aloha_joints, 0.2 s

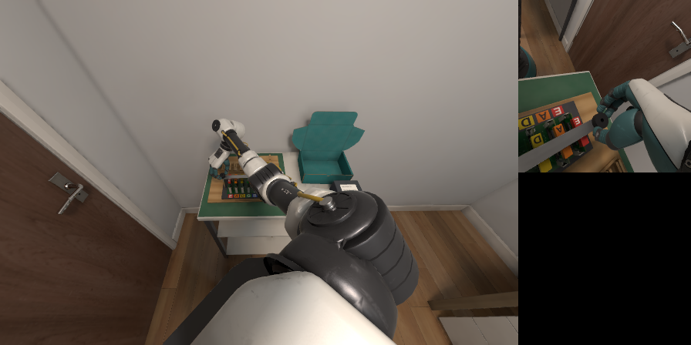R joints 42 22 56 54 -100 -88, 527 -329 125, 0 0 -100, 13 99 0, 22, tips 15 28 124, 24 65 125, 6 65 125, -10 40 66, -21 39 60. Torso joints 456. Base. Head -47 49. Camera 45 -62 753, 44 -48 -76, -74 -68 0
[0.729, 0.390, 0.976, 0.944, -1.751, -1.540, 0.23, 0.015, 0.028, 0.124, 0.024, 0.065, 0.125, 0.006, 0.065, 0.125, -0.010, 0.040, 0.066, -0.021, 0.039, 0.060, 0.456, 0.000, 0.000, 0.000, -0.827, 0.862]

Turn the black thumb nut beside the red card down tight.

[0.677, 0.405, 1.059, 0.968, -1.710, -1.433, 0.17, 0.015, 0.030, 0.125, 0.024, 0.062, 0.125, 0.006, 0.060, 0.125, -0.010, 0.040, 0.065, -0.022, 0.039, 0.060, 0.456, 0.000, 0.000, 0.000, -0.827, 0.861]
